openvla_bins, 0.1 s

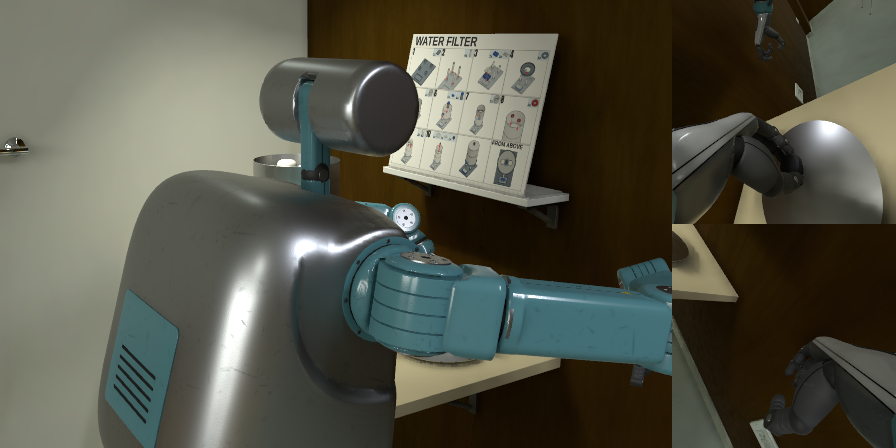R 506 258 1298, 0 97 23, 59 -18 79, 20, tips 16 23 106, 17 72 108, 6 43 74. L 218 200 1611, -1 97 24, -89 -11 44, 26, tips 16 -25 124, 24 -66 125, 6 -67 125. Base. Camera 618, 1 -97 -23

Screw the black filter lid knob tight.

128 128 128 128 128 128 53 128 128 128 128 128 128 128 128 128 128 128 128 127 164 138 30 128 128 128 128 128 128 128 128 128 128 128 128
